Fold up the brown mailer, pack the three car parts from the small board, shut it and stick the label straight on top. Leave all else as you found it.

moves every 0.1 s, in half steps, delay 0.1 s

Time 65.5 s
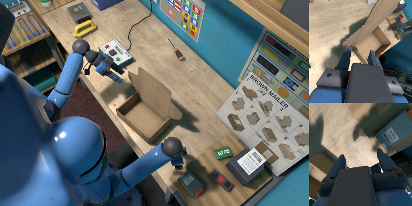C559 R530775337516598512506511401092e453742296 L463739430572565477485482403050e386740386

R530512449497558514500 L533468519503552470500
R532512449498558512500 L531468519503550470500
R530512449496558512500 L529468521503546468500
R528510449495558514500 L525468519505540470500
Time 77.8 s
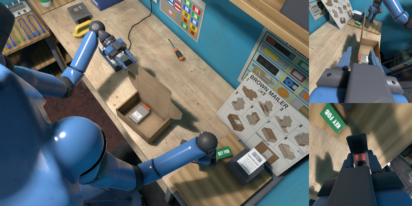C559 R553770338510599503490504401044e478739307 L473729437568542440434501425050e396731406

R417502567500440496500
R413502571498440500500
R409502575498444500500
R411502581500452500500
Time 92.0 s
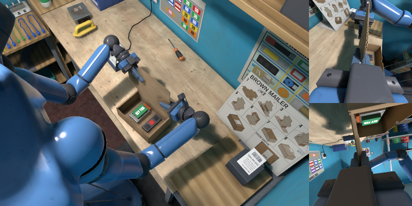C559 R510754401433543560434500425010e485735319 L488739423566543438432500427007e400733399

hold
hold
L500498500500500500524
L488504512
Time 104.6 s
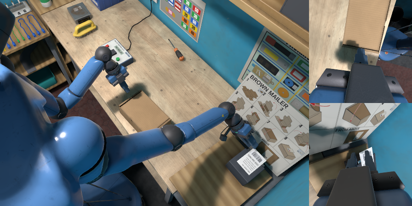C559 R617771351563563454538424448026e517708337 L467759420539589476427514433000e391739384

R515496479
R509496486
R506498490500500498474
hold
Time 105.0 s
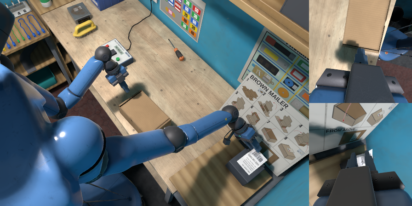C559 R619770348563563454538424448026e518708335 L466759420539589476427514433000e391739384

hold
hold
hold
hold
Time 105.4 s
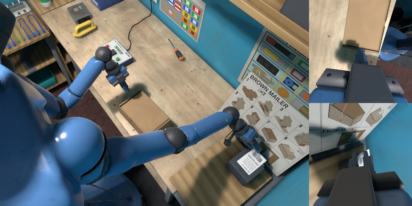C559 R620771347563562454537424448012e518708335 L467759420538589476427514433000e391739384

hold
hold
hold
hold
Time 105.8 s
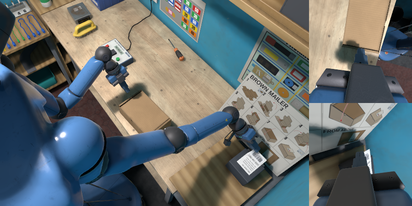C559 R620770347563562454537423448000e518708335 L467759420538589476427514433000e391739384

hold
hold
R494464498 L502500500
R488430496 L504500500
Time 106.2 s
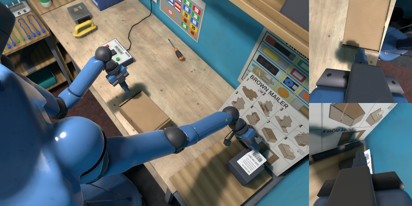C559 R620770347563562454537423448000e518708335 L467759420538589476427514433000e391739384

R480420497500492500500 L504500498
R472422499500484500500 L506500498
R462434507500476500500 L506500498
R443464520500460500500 L508500498
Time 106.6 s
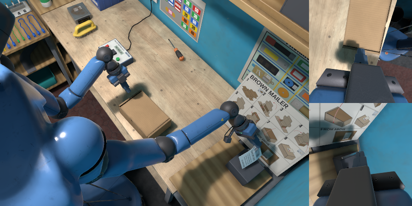C559 R613751348568563462544424452000e506722328 L468759420538589476427514433000e392739384

R425492531498444500500 L510502500
R417502535498436498500 L512502500
R415504537500436498500 L512502498
R413504537500436500500 L512502496
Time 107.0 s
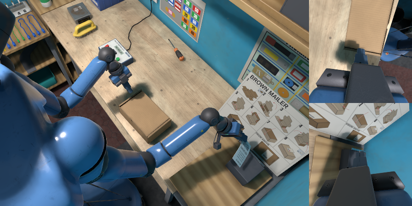C559 R598751354577563490558424473000e490733320 L471760420538589476427514433000e393739385

R413504537500436500500 L514502499
R413506537500434498500 L516502499
R410508539500434498500 L518504499
R407506536500436500500 L518504499
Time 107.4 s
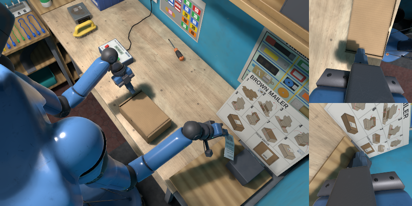C559 R576753363571562532564423508000e469741305 L474761420538589476427514433000e395738386

R407506536502436500500 L518502499500502500500
R405506536502434500500 L518502499
R403506534500434500500 L518504499
R403504532500434502500 L518504499
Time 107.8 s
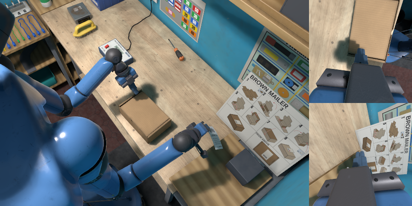C559 R555754371548562561553423536000e459742299 L478761419538589476426514434000e398737387

R403506532502434502500 L520502499
R401506530502434502500 L518502499
R399506528502434504500 L516504499
R399506528502434504500 L516502501
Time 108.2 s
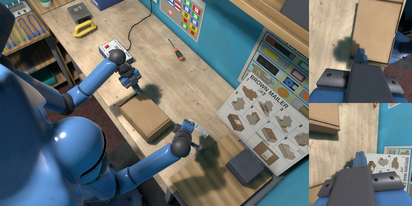C559 R536755377517563576534424555000e457742298 L482762419538589476426514434000e400737387

R399506526502434502500 L514502501
R399506524502434502500 L514502499
R399506522500434504500 L512502498
R401504518500434504500 L510502498
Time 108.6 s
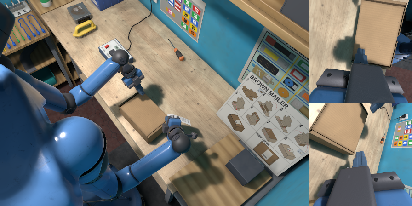C559 R511757383474562574502424565000e460742300 L486763419538589476426514434000e402736388

R401504518502434504500 L510502500
R401506516502434504500 L510502500
R405506514502438502500 L508500500
R411504515504444500500 L508500498
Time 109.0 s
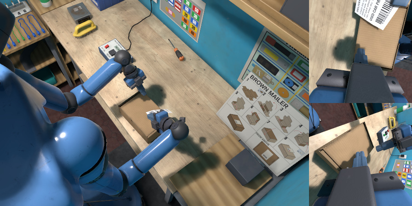C559 R490758386441560554473423557000e465741305 L488763419538589476426514434000e403735389

R428502511504456500500 L506500498
R462500507502478500500
hold
hold
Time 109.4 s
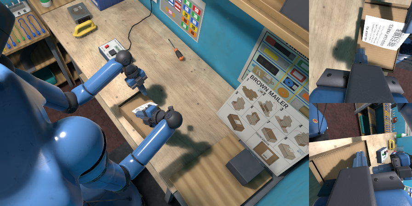C559 R480759388432560542462422550000e466741307 L489763419538589476426514434000e404735389

R500500498
L500500500
hold
R500500500500498500500 L498500500
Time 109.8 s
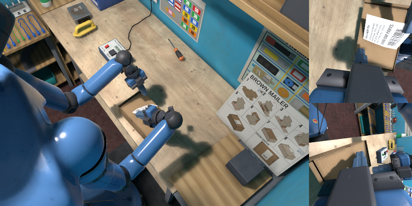C559 R480759388432560542462422550000e466741307 L489763419538589476426514434000e404735389

hold
hold
R504522494502498502500 L513504484
R508544488502496506500 L527508465
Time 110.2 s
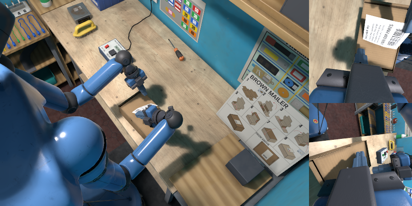C559 R481759388431559542462422549000e466741307 L489764418538589476426514434000e404735389

R511552484502496506500 L542512452
R513548486502496504500 L546518446500498500500
R508530490 L534528459
L519534479
